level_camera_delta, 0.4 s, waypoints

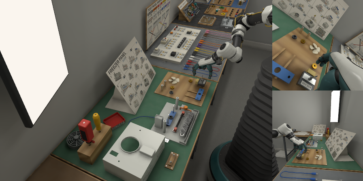R 385 845 1136, -1 100 0, -89 0 45, 78, tips 15 0 124, 24 93 125, 6 93 125, -10 40 66, -22 40 60. Base. Camera 927, -2 64 76, 100 3 0

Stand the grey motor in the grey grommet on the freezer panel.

R498552495499500499500t500500500m500500500r500500500l500500500 B500500500
